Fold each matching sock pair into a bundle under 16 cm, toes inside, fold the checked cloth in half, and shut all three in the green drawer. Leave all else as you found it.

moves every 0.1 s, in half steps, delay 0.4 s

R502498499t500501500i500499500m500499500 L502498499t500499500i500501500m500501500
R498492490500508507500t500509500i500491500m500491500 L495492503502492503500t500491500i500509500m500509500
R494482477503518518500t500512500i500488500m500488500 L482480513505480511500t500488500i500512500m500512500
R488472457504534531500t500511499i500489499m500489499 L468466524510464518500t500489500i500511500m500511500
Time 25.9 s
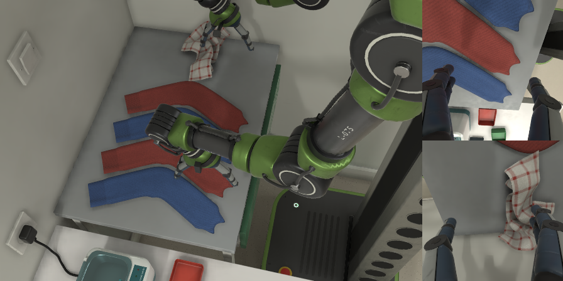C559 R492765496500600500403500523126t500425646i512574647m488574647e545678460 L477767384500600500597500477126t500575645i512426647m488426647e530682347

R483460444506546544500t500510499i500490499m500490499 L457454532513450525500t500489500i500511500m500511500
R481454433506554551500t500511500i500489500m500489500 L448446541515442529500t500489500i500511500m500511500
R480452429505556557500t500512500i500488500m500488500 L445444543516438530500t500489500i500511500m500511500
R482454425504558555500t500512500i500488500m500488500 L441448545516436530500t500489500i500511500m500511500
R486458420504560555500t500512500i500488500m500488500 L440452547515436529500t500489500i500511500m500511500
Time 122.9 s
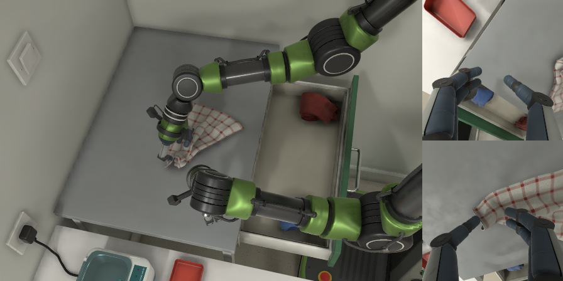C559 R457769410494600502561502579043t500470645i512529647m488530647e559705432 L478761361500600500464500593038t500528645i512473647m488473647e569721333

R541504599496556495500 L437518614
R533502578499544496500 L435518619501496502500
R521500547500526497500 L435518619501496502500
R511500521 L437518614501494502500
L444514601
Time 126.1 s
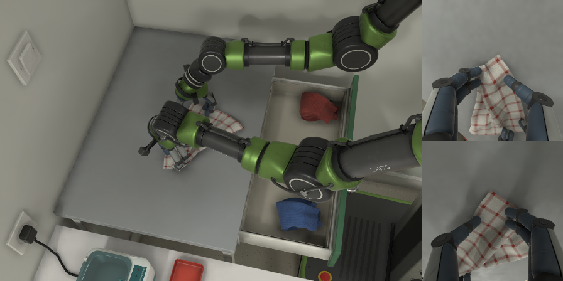C559 R468780444501600501596499528038t500472646i512527647m488527647e570711441 L453777405507599493433510573034t500526645i512475647m488475647e537707356

Rt500505500i500495500m500495500 Lt500495500i500505500m500506500
R506508498t500505500i500495500m500495500 L502500503t500495500i500505500m500506500
R506506498t500504500i500495500m500495500 L504498502t500495500i500505500m500506500
Rt500504500i500495500m500495500 Lt500495500i500505500m500506499
R506508498t500504501i500495500m500495500 L503498500t500495500i500506500m500507499
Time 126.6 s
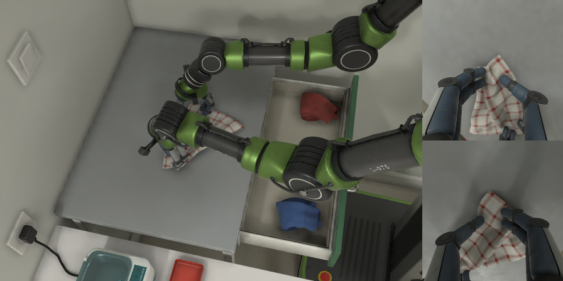C559 R468780443501600501596499528025t500479645i512521647m488521647e570711441 L453777406507599493433510573020t500519645i512482647m488483647e536707356

R505508496i500495500m500495500 Lt500495500i500506500m500506500
R505506496t500504501i500495500m500495500 Lt500495500i500506500m500505500
Rt500504500i500495500m500495500 L501498502t500495500i500506500m500505500
R506508498t500504500i500495500m500495500 L501500502t500494500i500506500m500506500
R506508498t500504500i500495500m500495500 Lt500493499i500507499m500507499
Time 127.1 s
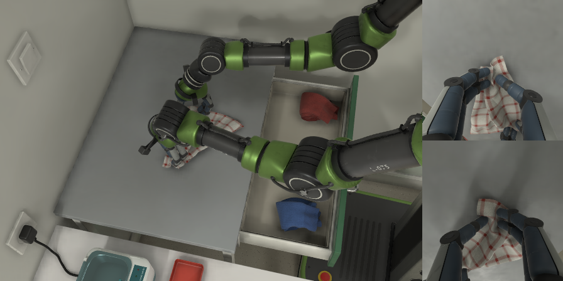C559 R468780443501600501596499528011t500486645i512513647m488513647e570711441 L454777406507599493433510573004t500512646i512490647m488492647e537707356

R506506498t500504500i500495500m500495500 L503498500t500496498m500505498
Rt500504501i500495500m500495500 Lt500486494i500512495m500512495
R506508498t500499500i500494500m500494500 L502500499t500478488i500518491m500518491
Ri500494500m500494500 Lt500471484i500523488m500523488
R506508498t500505498i500495498m500495498 L500500500t500472484
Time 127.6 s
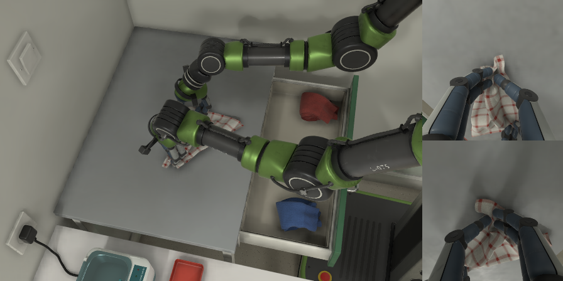C559 R468780443501600501596498528000t500490645i512507647m488508647e569711441 L454777406507599493433510573001t500511647i512492649m488493649e537706356

R504500499t500516493i500490494m500490494 L500492500501500502500
R502488499501496502500t500524488i500484491m500485491 L498484501502502506500
R500470500501494504500t500525486i500482490m500482490 L498470501505504509500
R498450501502490509500 L500458500507506512500
R498438501501488512500 L500448500509506515500
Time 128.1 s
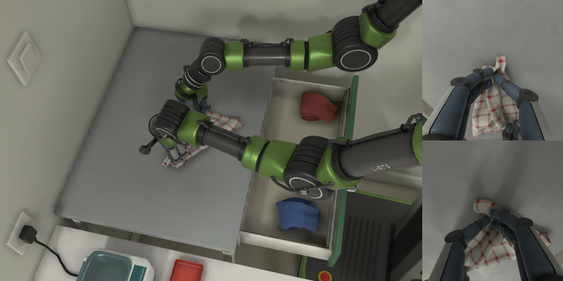C559 R468780443502600501596498528000t500490645i512504647m488503647e569711441 L454777406507600493433510573000t500510647i512493648m488495648e537707356

R497434502501488512500 L500446500511506517500
R497440502500488510500 L497450500509506515500
R497450502502490509500 L496460501507506512500
R498464501502492506500 L497472500506504508500
L500486500
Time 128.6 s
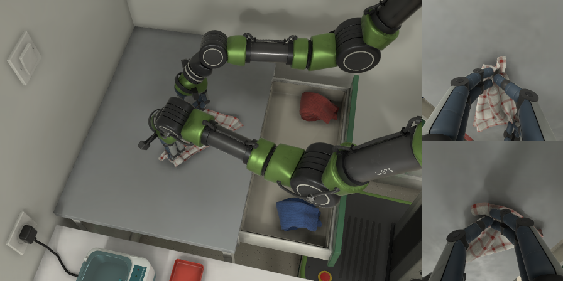C559 R467769443495600502594504535000t500493644i512504646m488502646e573713441 L453768407496600499435498576000t500510647i512493648m488495648e542710353

hold
hold
hold
hold
hold
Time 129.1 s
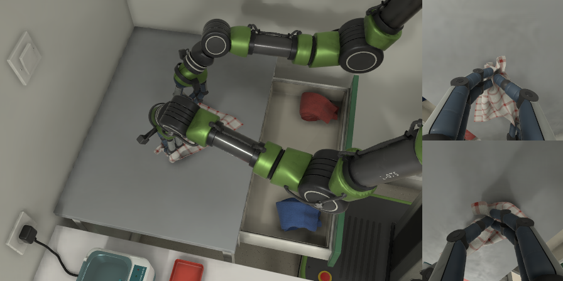C559 R466763443491600503592507539000t500494644i512504646m488503646e574713441 L452763407492600502437493577000t500510647i512493648m488495648e544712351

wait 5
R512480503502496506500 L515480503499506508500
R526460508505492514500 L530460507499510516500
R543436513512488521500 L547436512498518524500
R554422514515486526500 L558422513498520530500
R558414516516484528500 L565412516498524534500
R556412517516484531500 L568412516498524534500
R557412519516482531500t500521488 L568412516500524536500
R560414519517482532500 L568414516498524537500
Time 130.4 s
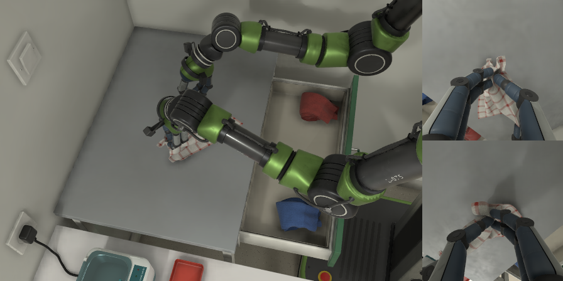C559 R473753446478597508587516546000t500494644i512504646m488503646e583717440 L459753409477597503447485583000t500510647i512493648m488495648e552715349

R561416521518478534500 L573416517499526538500
R564420521518476537500 L576418517498528540500
R567422521519474538500 L579422517499528541500
R567426521519476538500 L577426519499528541500
R559434520517478532500 L567436514500524536500
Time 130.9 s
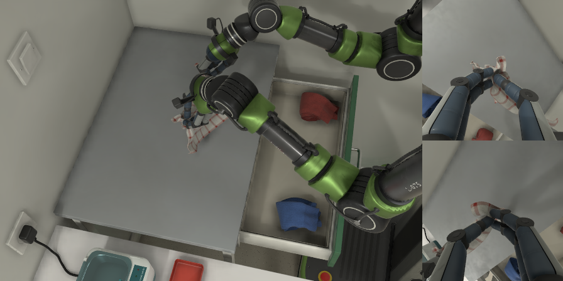C559 R483736450457589514576527559000t500494644i512504646m488503646e601721439 L471736413455589507466475591000t500510647i512493648m488495648e567720343

R547448515514482527500 L553448512499520528500
R527468509 L532468506501512517500
hold
hold
R502498499
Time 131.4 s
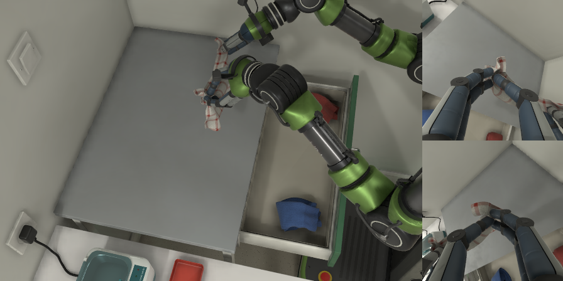C559 R496720454433573515556536575000t500494644i512503646m488503646e618722436 L486720416434573517492470595000t500510647i512493648m488496648e579722334

hold
hold
hold
hold
R503498498 L504498499
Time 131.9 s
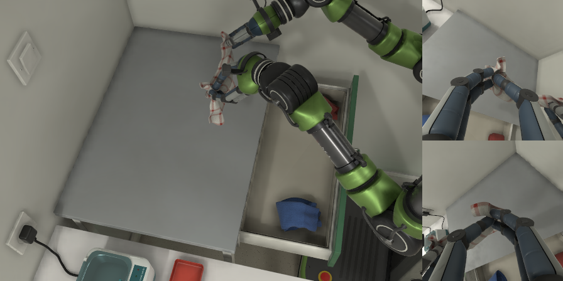C559 R497718455431570515554537576000t500494644i512504646m488503646e620721435 L488718417432571519495470595000t500510647i512493648m488496648e580722333

hold
hold
L502498499
hold
hold
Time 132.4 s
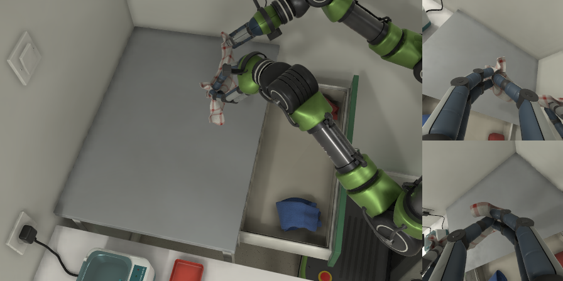C559 R497718455431571515554537576000t500494644i512504646m488503646e620721435 L488718417432571519495470595000t500510647i512493648m488496648e580722333

hold
hold
hold
hold
hold
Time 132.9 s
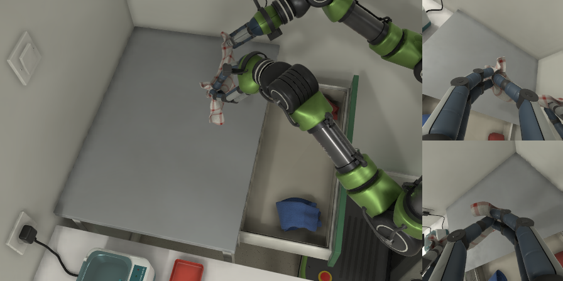C559 R497718455431571515554537576000t500494644i512504646m488503646e620721435 L488718417432571519495470595000t500510647i512493648m488496648e580722333

hold
hold
hold
hold
hold
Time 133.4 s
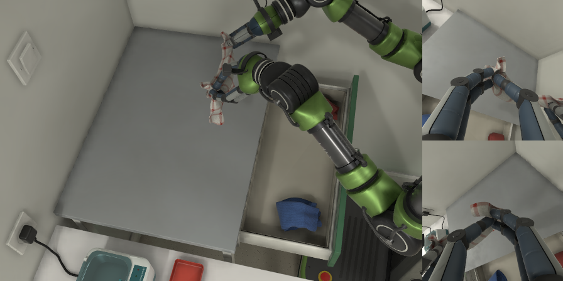C559 R497718455431571515554537576000t500495644i512504646m488503646e620721435 L488718417432571519495470595000t500510647i512493648m488496648e580722333

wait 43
R479500499503498500500 L479506499
R452500497504496499500 L453512498498502501500
R421502495506494501500 L420520498498504501500
R400502494507492499500 L400528499498506501500
R387502494507490499500 L389530497498506501500
R384500494509490498500 L386530497498506501500
R387502494507490499500 L386528497498506501500
R388502493507492499500 L389528497498506501500
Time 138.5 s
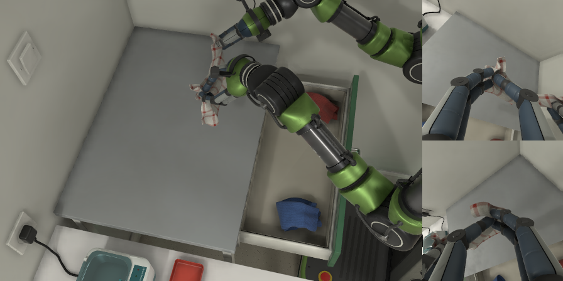C559 R484719454430570515551534579000t500495644i512504646m488503646e610722438 L474722417433571520498471596000t500510647i512494648m488496648e575721337

R394508493506492498500 L394530496
R401516493506494498500 L401534496497504500500
R414526496505496496500 L412538497494502499500
R425536495504498495500 L425542497493500498500
R453546491500498490500 L454550493491498492500i500517490
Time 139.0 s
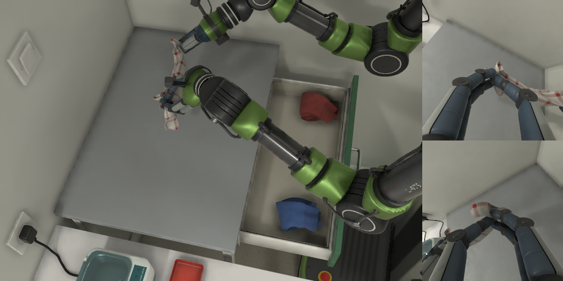C559 R459720453431571514546529584000t500495644i512504646m488503646e587718443 L450729417433571522502472596000t500508646i512498646m488496647e560718345

R483554488497500487500 L483556488491496485500
R522554486495500481500 L521554484493496481500
R551550484494500479500 L549548482494496479500
R568544480493500478500 L569544482493496478500
R574542481493500478500 L575542483493498478500
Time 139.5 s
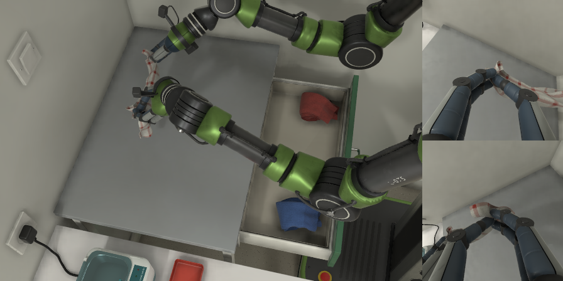C559 R446729452434574514546525585000t500495644i512504646m488503646e574713444 L438739416437575518500477597000t500508646i512498646m488496647e549714349

R572542482493500475500 L572540482493498475500
R572542482494500472500 L572542482494498472500
R572542482492500471500 L571542481495496471500
R572542482493498468500 L572542482495496471500
R572542482493498468500 L569540482495496471500
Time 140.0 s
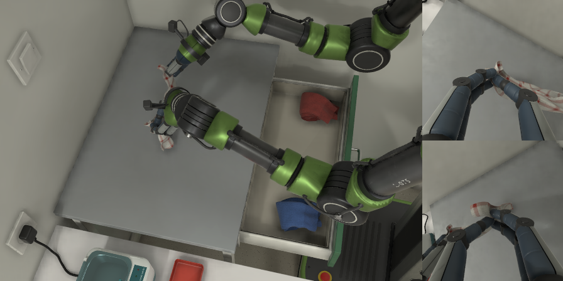C559 R459739448447584510550521584000t500495644i512504646m488503646e581716443 L450749412449585513495482598000t500508646i512498646m488496647e555717346

R572542482494500469500 L569540482495496471500
R571544481494502472500 L563538484496496472500
R569546482493504475500 L557536486496494475500
R569548482491510479500 L549534488497492480500
R568550483492514483500 L540532489497488482500
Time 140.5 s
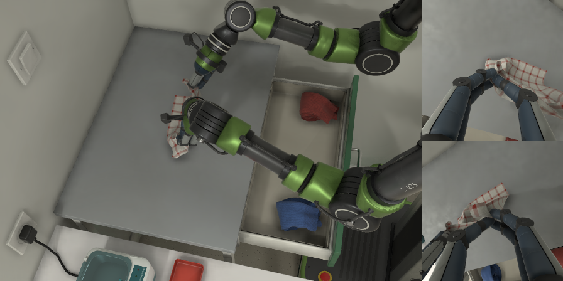C559 R476750444469595505554513583000t500495644i512504646m488503646e586718442 L467759408470595508488488599000t500508646i512499646m488496647e560718344

R568552483493516485500 L535530490498488484500
R566554484493516485500 L534528492497486487500
R562554485495518486500 L532530493497486487500
R557556486495520486500m500484491 L532532493497484487500
R549558488497522487500 L531536491499482486500
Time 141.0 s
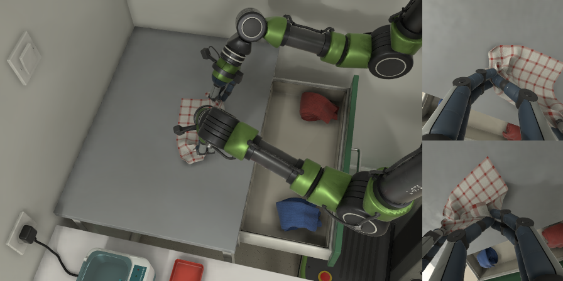C559 R490760440482598502561510578000t500495644i512504646m488502646e595720440 L476766405483598504481492598000t500508646i512499646m488496647e564719342

R541558488499522488500 L531538491500480487500
R531552491500520490500 L527536492500482490500
R524542492501518492500 L521528494499486493500
R513524497 L513516497
L509508498500496497500
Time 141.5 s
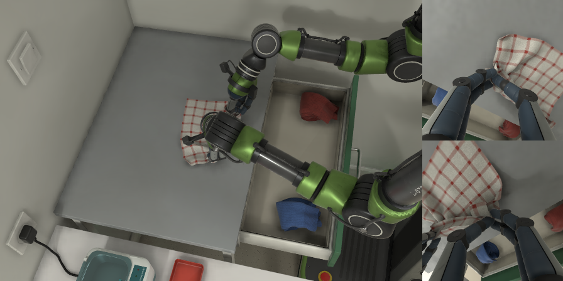C559 R501772438492600500573506568000t500495644i512504646m488502645e604721438 L483774404493600502468496595000t500508646i512499646m488496647e566720341

hold
R502500499
hold
hold
hold
